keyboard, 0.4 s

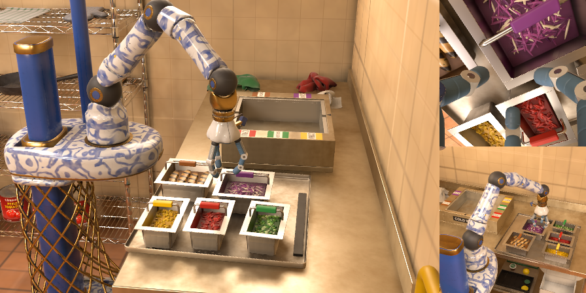R 7 678 1415, 0 100 0, 38 0 -93, 53, tips 0 -36 147, 29 17 147, -29 17 147. Base. Camera 814, 0 40 92, 100 1 0

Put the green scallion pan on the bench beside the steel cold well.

> d85 r1 w10 e21 x3 thumb 0 4 0 index 3 2 1 middle -3 2 1
